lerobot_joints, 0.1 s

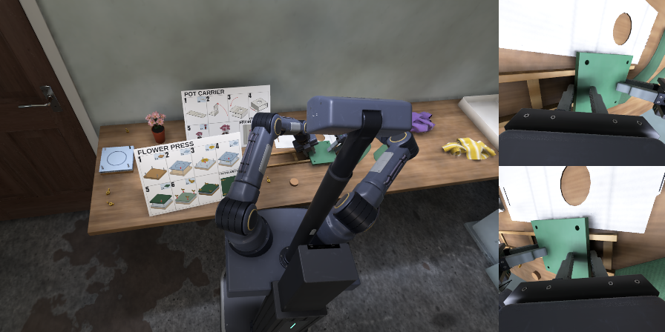R joints 39 65 31 57 -22 71 -22, 561 -333 29, -7 49 -87, 11 -86 -50, 32. L joints -26 80 5 59 2 33 32, 547 -213 29, 6 -49 -87, 11 -86 49, 30. Torso joints 567. Base. Camera -395 273 1172, 60 -12 -79, -8 -99 9
{"right_j1.pos": 39.4, "right_j2.pos": 64.8, "right_j3.pos": 30.7, "right_j4.pos": 56.8, "right_j5.pos": -21.7, "right_j6.pos": 71.2, "right_j7.pos": -21.7, "right_grip.pos": 29, "left_j1.pos": -26.4, "left_j2.pos": 79.5, "left_j3.pos": 5.4, "left_j4.pos": 59.5, "left_j5.pos": 2.2, "left_j6.pos": 33.5, "left_j7.pos": 31.9, "left_grip.pos": 27, "t1.pos": 567.1, "forward.pos": 0.0, "left.pos": 0.0, "turn_left.pos": 0.0}

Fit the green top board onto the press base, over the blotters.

{"right_j1.pos": 39.3, "right_j2.pos": 64.8, "right_j3.pos": 30.8, "right_j4.pos": 57.0, "right_j5.pos": -21.5, "right_j6.pos": 71.2, "right_j7.pos": -21.7, "right_grip.pos": 27, "left_j1.pos": -26.5, "left_j2.pos": 79.7, "left_j3.pos": 5.5, "left_j4.pos": 59.2, "left_j5.pos": 2.3, "left_j6.pos": 33.4, "left_j7.pos": 32.0, "left_grip.pos": 24, "t1.pos": 567.2, "forward.pos": -0.1, "left.pos": 0.1, "turn_left.pos": 0.0}
